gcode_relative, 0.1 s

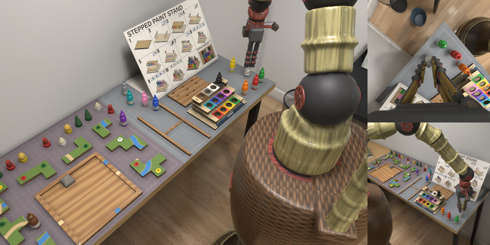R 188 -635 880, 0 0 -100, -25 97 0, 17. Base. Camera 229 581 1722, 14 -68 -72, -98 -20 0

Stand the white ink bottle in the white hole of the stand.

G91 G1 X1.2 Y2.3 Z19.7 A0.0 B0.0 C0.0 S13.6
